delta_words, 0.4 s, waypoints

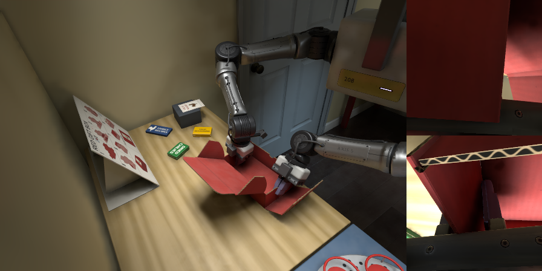R 64 665 685, -10 99 13, 57 17 -80, 20. L 179 649 508, -49 79 -35, 58 0 -81, 3. Base. Camera 694, -6 62 78, 99 10 0

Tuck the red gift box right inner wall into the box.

R right 6 down 22 away 5 tipaway 1 close 5 L right 3 down 8 near 2 tipleft 1 close 3 B500500500
